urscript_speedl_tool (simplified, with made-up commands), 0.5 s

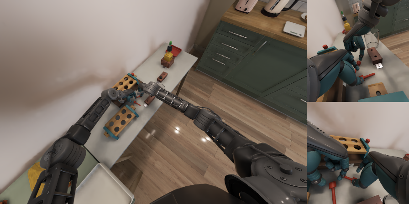R -109 728 424, -26 96 -9, -33 0 94, 14, tips 15 26 124, 15 67 125, 6 44 75, -10 40 66. L -156 728 365, 24 96 -14, -49 0 -87, 15, tips 15 -26 125, 15 -68 126, 7 -44 74, -10 -40 67. Base. Camera 1655, 0 90 43, 100 0 0

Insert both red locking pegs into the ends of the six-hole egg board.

right: speedl(in_tool([-0.010, 0.000, 0.025, 0.00, 0.00, 0.00]), a=5)
right: rq_move(217)
right: set_thumb([0.000, 0.000, 0.000])
right: set_index([0.000, 0.000, 0.000])
right: set_middle([0.000, 0.000, 0.000])
right: set_ring([0.000, 0.000, 0.000])
left: speedl(in_tool([-0.007, -0.001, 0.025, 0.01, 0.00, -0.02]), a=5)
left: rq_move(216)
left: set_thumb([0.000, 0.000, 0.000])
left: set_index([0.000, 0.000, 0.000])
left: set_middle([0.000, 0.000, 0.000])
left: set_ring([0.000, 0.000, 0.000])
set_base([0.000, 0.000, 0.000])
